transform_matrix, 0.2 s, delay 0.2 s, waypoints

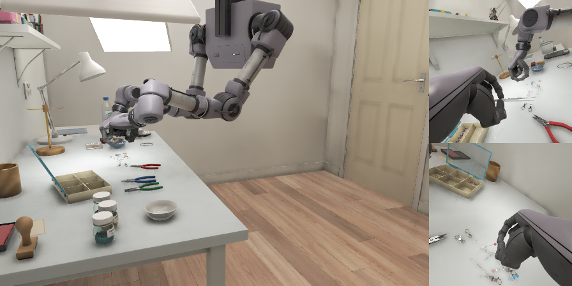R 511 -208 804, -10 23 -97, 98 -12 -13, 0, tips 16 42 108, 21 49 109, 5 44 65, -12 42 57, -28 39 53. L 549 -20 867, -9 -49 -87, -34 84 -43, 0, tips 15 -38 109, 21 -53 110, 5 -43 72, -11 -40 64, -27 -37 58. Base. Camera 1021 1034 1108, -63 -75 -23, -76 64 0
right matrix: 0.146 0.984 -0.098 0.511 0.967 -0.121 0.226 -0.208 0.211 -0.128 -0.969 0.804; gripper: 0.000; thumb: 0.016 0.042 0.108; index: 0.021 0.049 0.109; middle: 0.005 0.044 0.065; ring: -0.012 0.042 0.057; little: -0.028 0.039 0.053
left matrix: -0.937 -0.338 -0.086 0.549 -0.256 0.835 -0.486 -0.020 0.236 -0.434 -0.870 0.867; gripper: 0.000; thumb: 0.015 -0.038 0.109; index: 0.021 -0.053 0.110; middle: 0.005 -0.043 0.072; ring: -0.011 -0.040 0.064; little: -0.027 -0.037 0.058
base: 0.000 0.000 0.000

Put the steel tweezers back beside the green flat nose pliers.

right matrix: 0.382 0.922 -0.054 0.471 0.902 -0.360 0.236 -0.243 0.199 -0.139 -0.970 0.806; thumb: 0.016 0.045 0.106; index: 0.021 0.048 0.107; middle: 0.005 0.043 0.066; ring: -0.011 0.041 0.058; little: -0.027 0.039 0.052
left matrix: -0.822 -0.522 -0.228 0.542 -0.406 0.817 -0.408 0.000 0.400 -0.243 -0.884 0.860; thumb: 0.016 -0.040 0.108; index: 0.021 -0.051 0.109; little: -0.027 -0.038 0.058
base: 0.001 0.000 0.000
